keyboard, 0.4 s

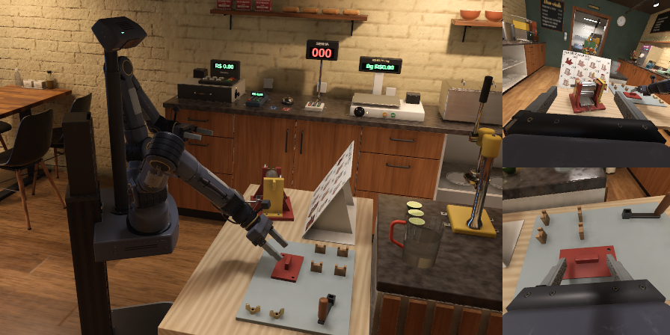R 120 811 1362, 74 64 -20, -26 0 -96, 76. L -182 620 1966, 94 7 -34, -33 -11 -94, 110. Base. Camera 886, 1 36 93, 100 -3 0

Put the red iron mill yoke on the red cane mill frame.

R> d18 f29 s5
